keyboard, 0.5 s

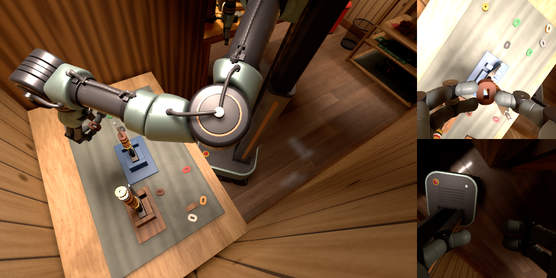R 156 670 993, 6 100 -2, 6 2 100, 37, tips 0 -28 129, 12 27 130, -12 26 131. L -283 505 307, -7 98 18, 45 -13 88, 18, tips 0 18 129, 12 -18 130, -12 -17 130. Base. Camera 1547, 8 87 49, 100 -9 0

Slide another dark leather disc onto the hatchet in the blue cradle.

L> d53 r18 s9 k11 e28 l7 x15 index 0 -1 0 middle 0 -1 1
